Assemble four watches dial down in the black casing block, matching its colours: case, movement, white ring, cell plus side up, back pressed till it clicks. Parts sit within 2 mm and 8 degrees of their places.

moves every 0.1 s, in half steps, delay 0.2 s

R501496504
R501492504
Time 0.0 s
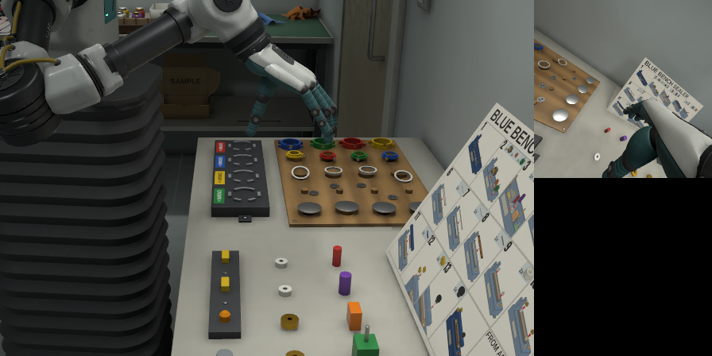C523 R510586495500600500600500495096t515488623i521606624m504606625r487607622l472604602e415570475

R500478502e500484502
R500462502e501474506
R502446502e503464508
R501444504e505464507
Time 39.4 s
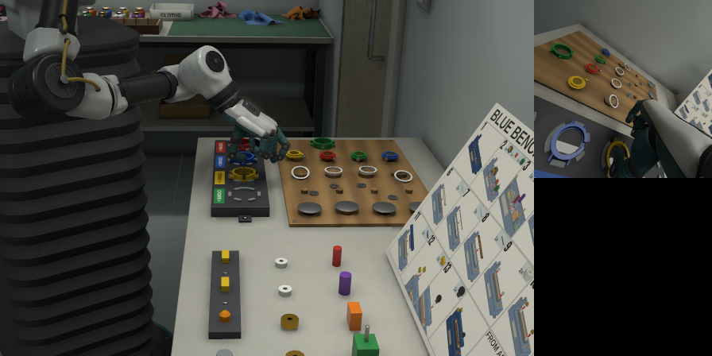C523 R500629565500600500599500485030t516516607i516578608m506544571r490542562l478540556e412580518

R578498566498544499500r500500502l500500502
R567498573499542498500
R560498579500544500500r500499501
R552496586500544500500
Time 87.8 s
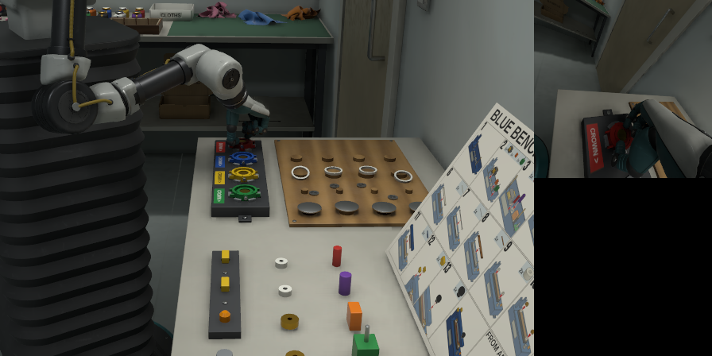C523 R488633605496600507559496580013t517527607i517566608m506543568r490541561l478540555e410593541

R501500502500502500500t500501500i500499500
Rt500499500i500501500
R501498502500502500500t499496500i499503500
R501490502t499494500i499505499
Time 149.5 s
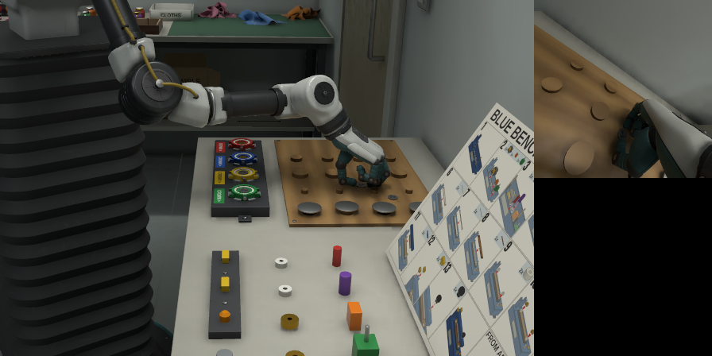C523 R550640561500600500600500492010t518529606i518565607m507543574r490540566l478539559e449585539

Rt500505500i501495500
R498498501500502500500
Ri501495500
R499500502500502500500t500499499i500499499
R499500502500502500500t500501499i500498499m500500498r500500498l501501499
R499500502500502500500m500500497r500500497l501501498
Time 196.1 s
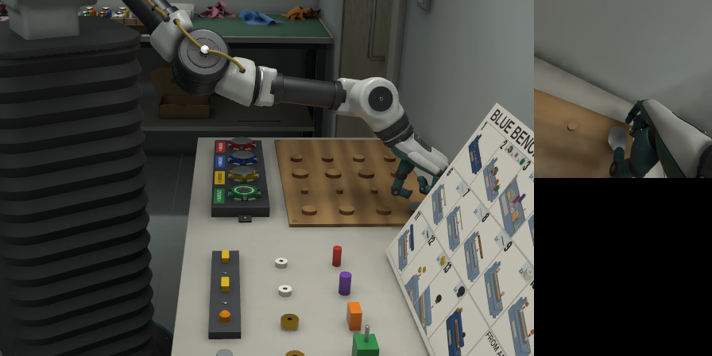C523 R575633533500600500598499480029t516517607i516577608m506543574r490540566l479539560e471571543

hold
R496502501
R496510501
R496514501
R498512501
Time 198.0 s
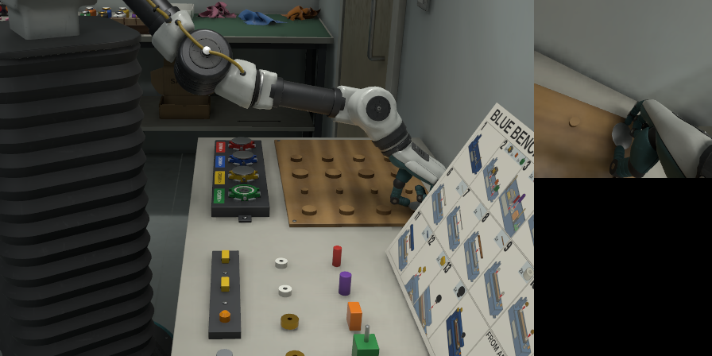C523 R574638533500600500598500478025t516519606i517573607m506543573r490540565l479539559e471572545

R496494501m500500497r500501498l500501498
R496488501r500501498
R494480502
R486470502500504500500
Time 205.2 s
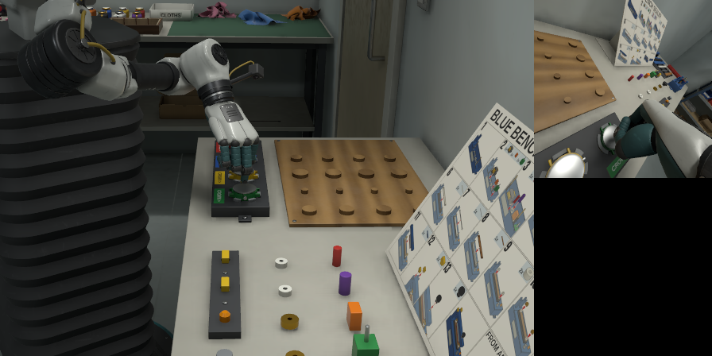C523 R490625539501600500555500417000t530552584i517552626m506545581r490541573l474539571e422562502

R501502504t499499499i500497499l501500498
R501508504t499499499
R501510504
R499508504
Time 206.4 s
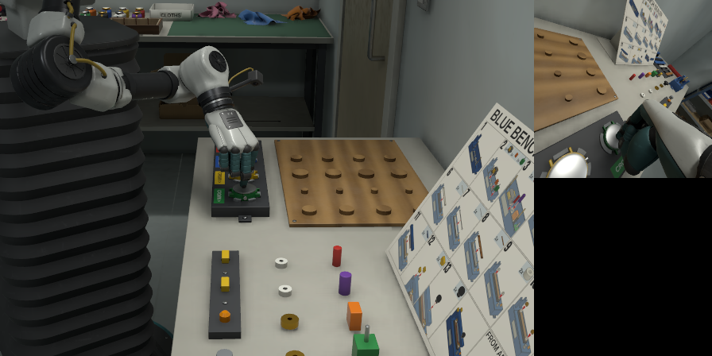C523 R490628539502600499555499417000t521544580i517547624m506544574r490540566l478539559e417568507

R499530504
Ri500502501
hold
Ri500503501
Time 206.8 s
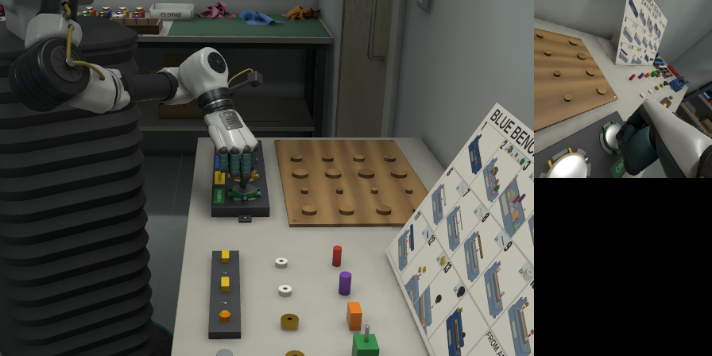C523 R490628539503600499555498417000t521544580i517546624m506544574r490540566l478539559e416570508

R499526504
R501508504
R502490506i499504501
R500484515
R497482528i499502501
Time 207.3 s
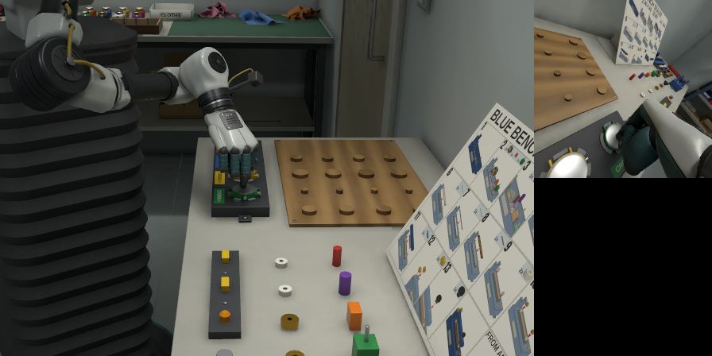C523 R490628539501600499555499417000t521544580i517547624m506544574r490540566l478539559e417568507

R492488548
R492492564i500501500
R493496574
R495500576i500499500
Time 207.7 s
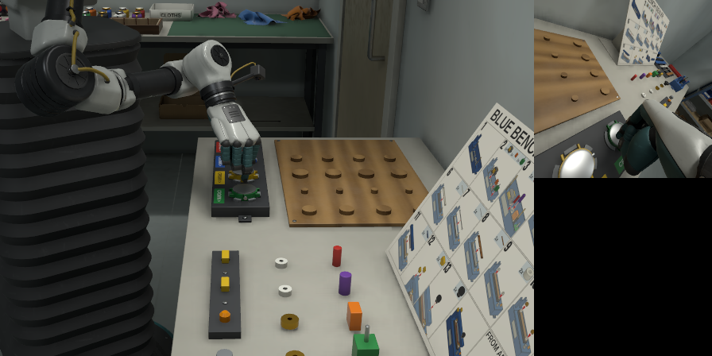C523 R490626544500600500555500416000t521544580i517549625m506544574r490540566l478539559e414575513

R499504565i500498500
R499506544i500499500
R500508523
R500510508
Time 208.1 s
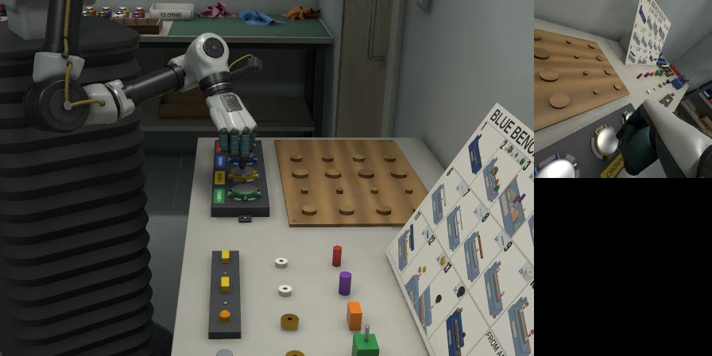C523 R489626559500600500555500416000t521544580i517548625m506544574r490540566l478539559e406593541

R499510502i500501500
R499510502
R499512502
R499516502
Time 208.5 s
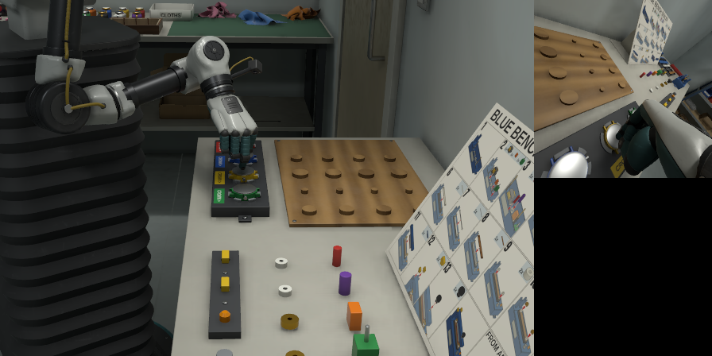C523 R489628562501600500555500417000t521544580i517547624m506544574r490540566l478539559e405594546

R499522502
R499526504i499505502
R497526505i499506502
hold
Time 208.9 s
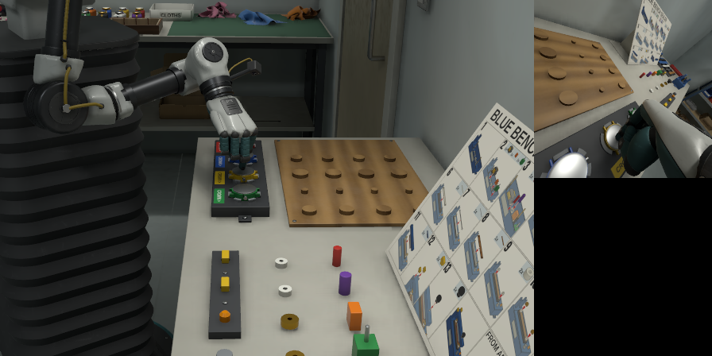C523 R489628561502600500555499416000t521543580i518545623m506544574r490540566l478539559e405594546

R497528505i499504501
hold
hold
R497506505i499504501
R498488507502498506500
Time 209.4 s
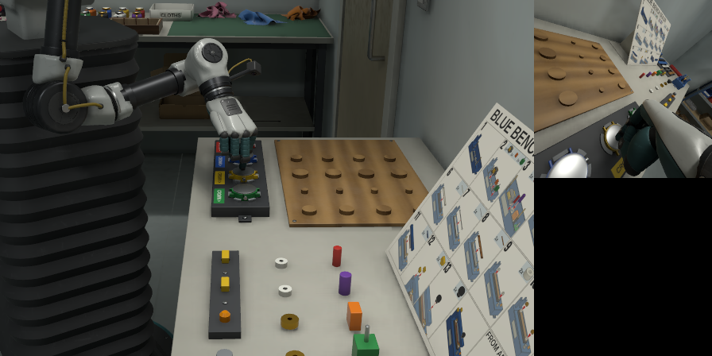C523 R489628561503600499555498416000t521543580i518544623m506544574r490540566l478539559e405594546

R498482509501490502500i499505501
R498482515500478500500i500503501
R495488526500458500500i500501500
R498492538500442500500i500502501
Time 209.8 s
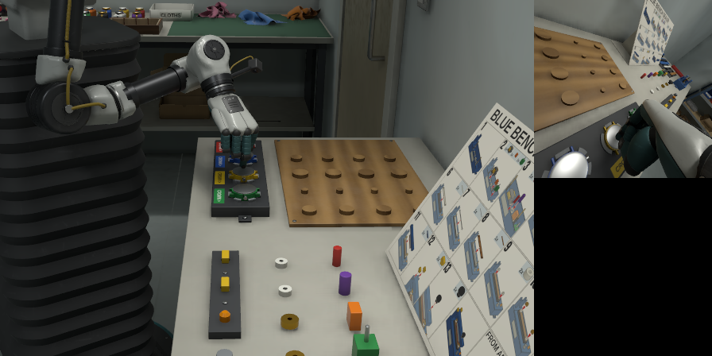C523 R490627562501600500558500418000t521543580i518546624m506544574r490540566l478539559e405594546

R500496546500436500500i499502501
R501498551500434500500i500502501
R500498554500432500500i500501500
R501498551500434500500
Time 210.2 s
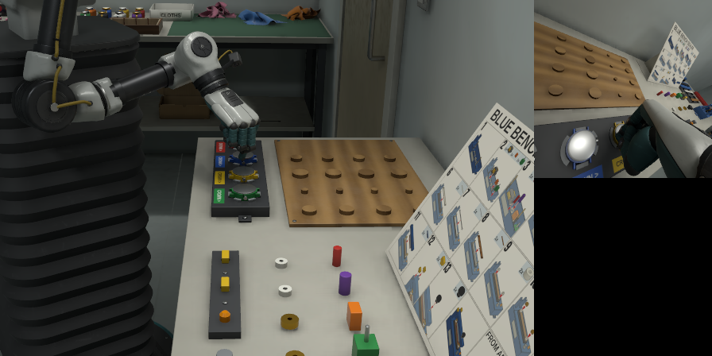C523 R489626569500600500584500445000t521544580i518547624m506544574r490540566l478539559e398593546

R500500546502434499500
R500500537502436499500
R500502525500450500500i499502501
R502506516500468500500
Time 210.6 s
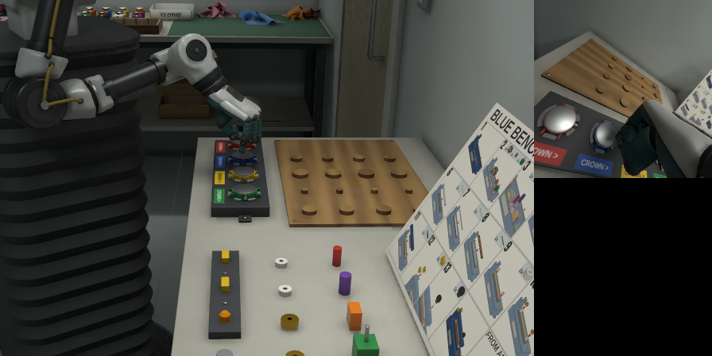C523 R489626579500600500600500491000t521544580i518545624m506544574r490540566l478539559e395591543

R501508510502484499500
R499510504500494500500
R499510502
R501512502500500500500
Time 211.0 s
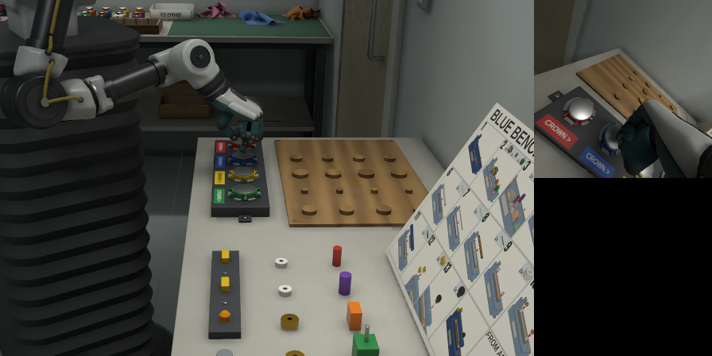C523 R489627583500600500598500518000t521544580i517547624m506544574r490540566l478539559e397589537

R499516502
R498520501i500502501
R498524501
R496528501i499504502
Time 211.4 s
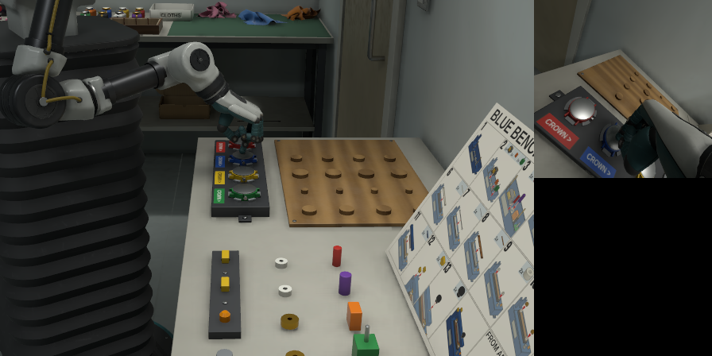C523 R489628583501600501598498519000t521544580i518545624m506544574r490540566l478539559e397589536

hold
Ri499507502
Ri499505502
Ri499506502
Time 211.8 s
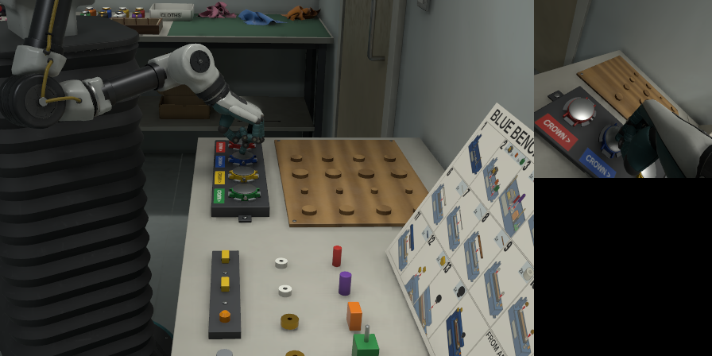C523 R490628583502600501598497519000t521544580i518543623m506544574r490540566l478539559e397589536

R492524502
R492506502i499507503
R492488502i499507503
R496484507499492502500i499507503
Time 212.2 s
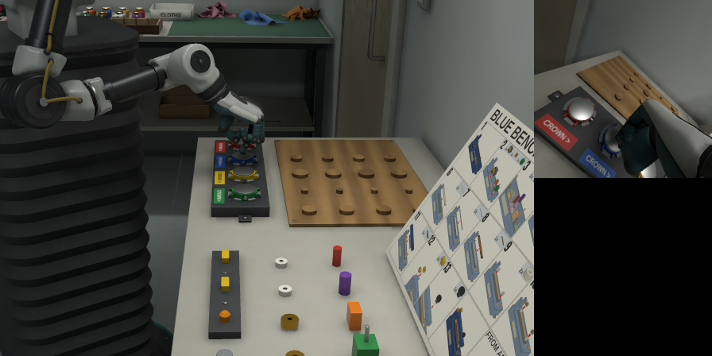C523 R490628583502600501598498519000t521544580i518544623m506544574r490540566l478539559e397589536

R499484519500480500500i499502501
R500490537500466500500i500498499
R498492554500452500500i500497499
R497496567500444500500
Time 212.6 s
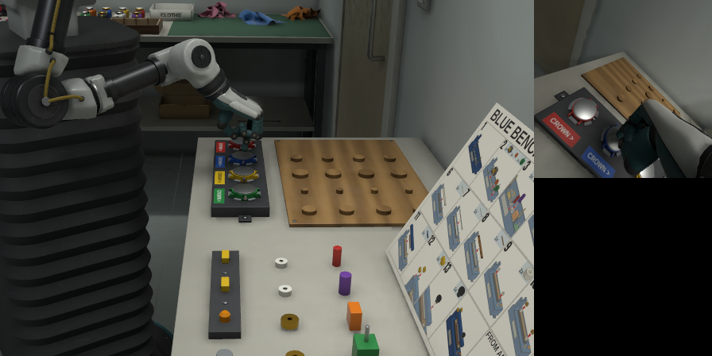C523 R489626584500600501597500526000t521544580i517551626m506544574r490540566l478539559e398588535

R498496571500444500500i500498500
R499498565500444500500i500499500
R499500552500446500500
R501504533500458500500
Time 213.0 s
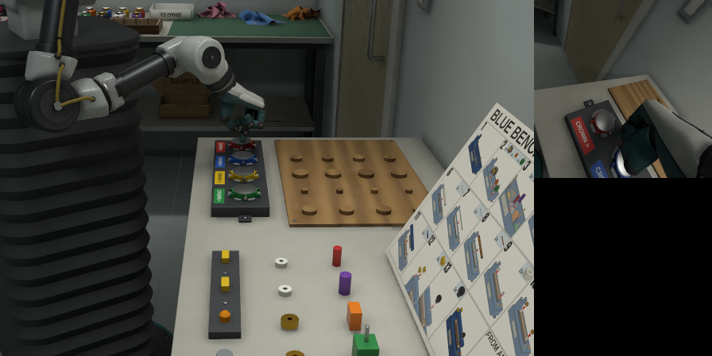C523 R488625597500600500580500560000t521544580i517549625m506544574r490540566l478539559e403592542

R499506519500472500500
R498508509501486502500
R499510504
R501512502500500500500
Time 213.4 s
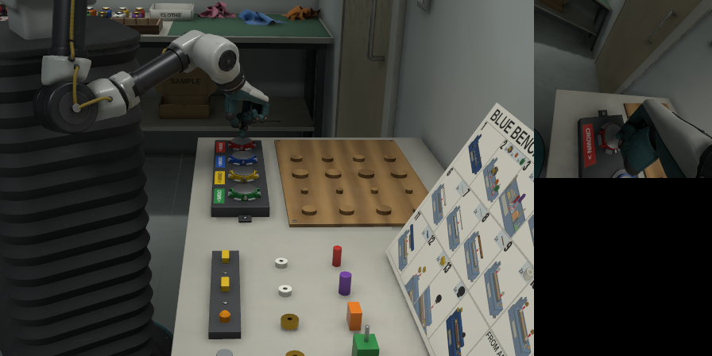C523 R488627604500600500558500582000t521544580i517548625m506544574r490540566l478539559e409594544

R499512502
R498516501
R498520501
R496526499i499504501
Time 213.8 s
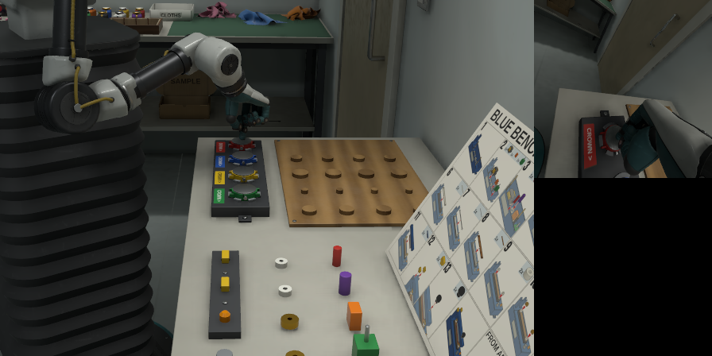C523 R489628605501600501556499583000t521544580i518546624m506544574r490540566l478539559e410594544

R495528497i499505502
Ri499505502
R493528496i499505502
Ri499506502
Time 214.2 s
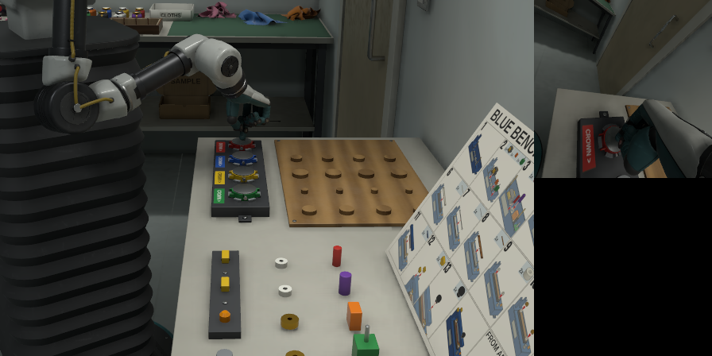C523 R489628606501600502556498583000t521544580i518543623m506544574r490540566l478539559e410594544

Ri499509503
R493524496i499508503
R493510496
R495494497i498508503
R500486500i498510503
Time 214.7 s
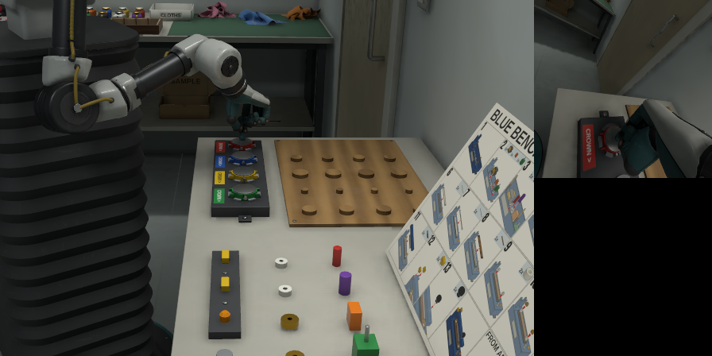C523 R489628605501600502556498583000t521543580i518544623m506544574r490540566l478539559e410594544

R507476502i499506502
R518456504i500499500
R528436505i501495499
R536424505
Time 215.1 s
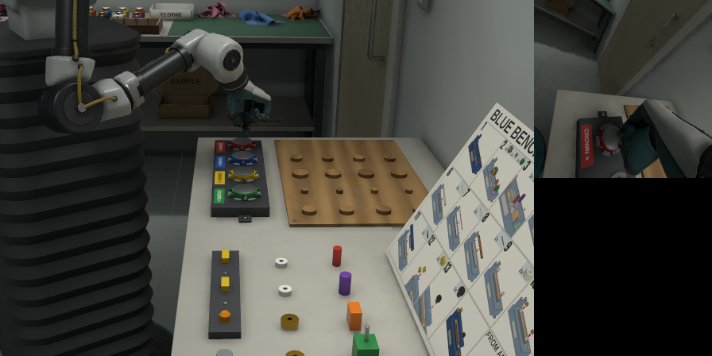C523 R490625605500600500556500583000t521544580i516554626m506544574r490540566l478539559e412594543

R538422504
R535430505
R528440505i500501500
R518458506
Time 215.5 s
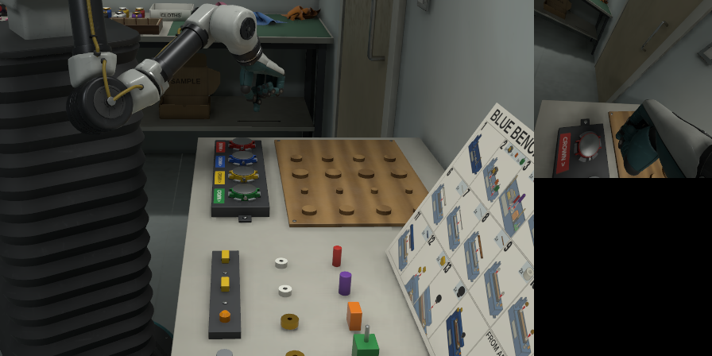C523 R497610605500600500556500583000t521544580i518547624m506544574r490540566l478539559e426591538

R507476504
R503490503i499502501
Ri499502501
hold
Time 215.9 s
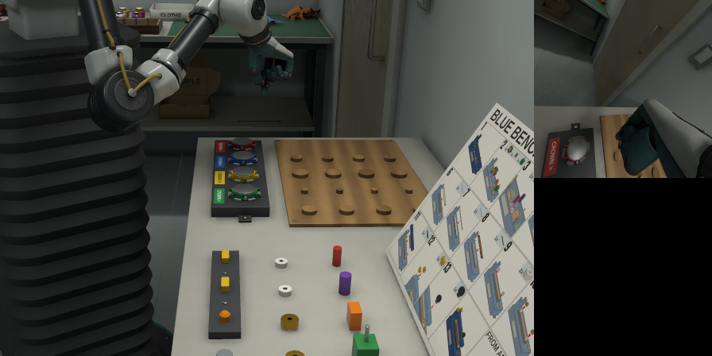C523 R501602605500600500556500583000t521544580i518546624m506544574r490540566l478539559e436588535

hold
Rt500500502i500504501m500500501
Rt499498517i498518504m499500511r500499505l500500501
Rt497481538i498537504m498514535r500501525l501497514
Rt495458541i502547502m498537547r498527550l499511539
Rt495448525i504542497m499557537r497554549l495544547
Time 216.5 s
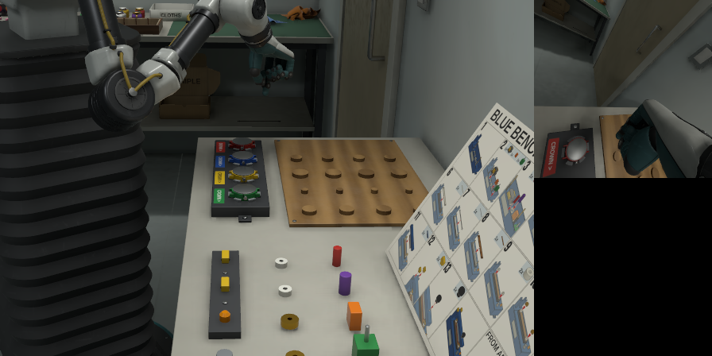C523 R501602605500600500556500583000t521544584i517550625m506544577r490540567l478539560e437587535

Rt497463507i503529495m500543517r497563529l493563529
Rt499480498i503515496m500526502r500539507l496554504
Rm500513500r501517499l500524495
Rm500508500r501508499l501508496
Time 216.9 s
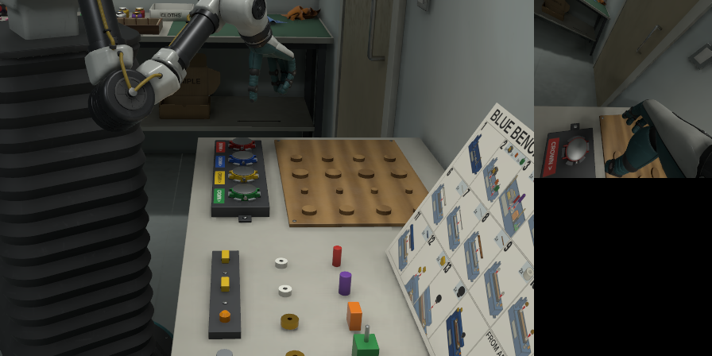C523 R501602605500600500556500583086t515496624i519599626m504594626r487587623l474576610e437588535

Rl500504498
R499498502t500499500r500503499l499504498
Rl499502499
Rl500501500
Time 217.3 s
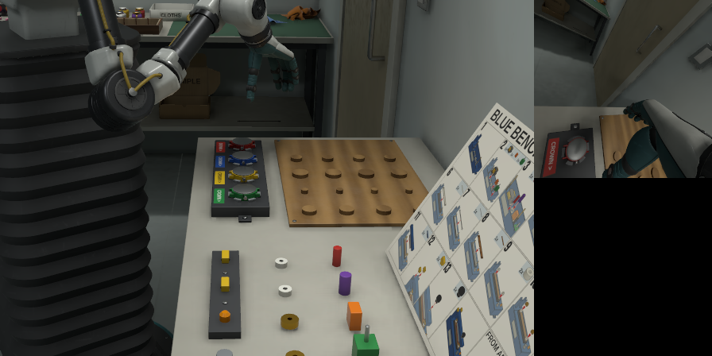C523 R501602605500600500556500583096t515488623i521606624m504606626r488606622l473601604e437588535

hold
hold
hold
hold
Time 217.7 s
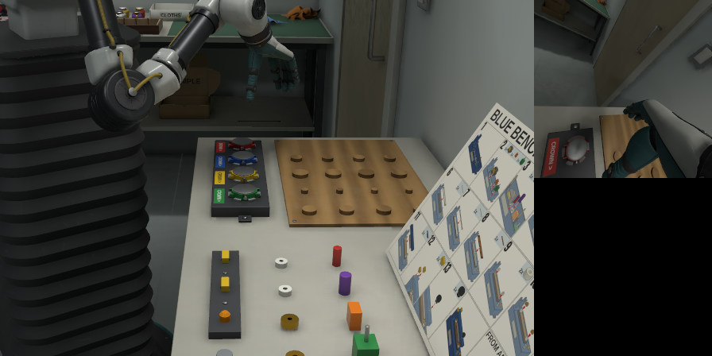C523 R501602605500600500556500583096t515488623i521606624m504606626r488607621l472603603e437587535

hold
hold
hold
hold
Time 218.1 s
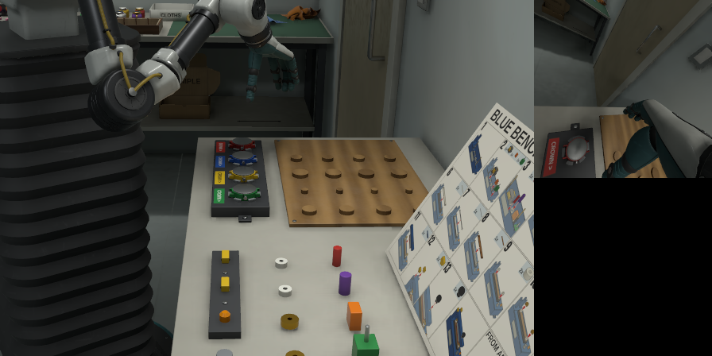C523 R501602605500600500556500583096t515488623i521606624m504606626r488607621l472603603e437587535

hold
hold
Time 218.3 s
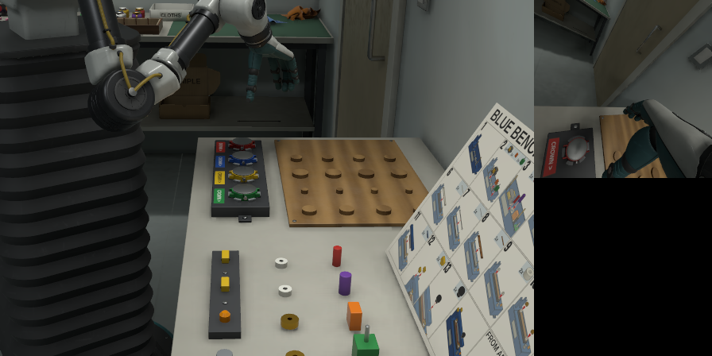C523 R501602605500600500556500583096t515488623i521606624m504606626r488607621l472603603e437587535

hold
hold
hold
hold
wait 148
done
